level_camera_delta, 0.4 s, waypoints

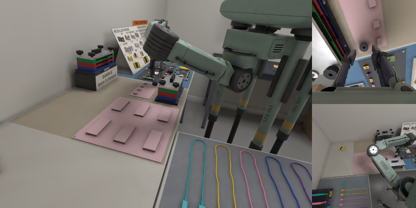R 29 313 966, 0 100 0, -83 0 55, 43. Base. Camera 381, 4 46 89, 100 -9 0

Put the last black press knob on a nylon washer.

R499546499500491500500 B500500500
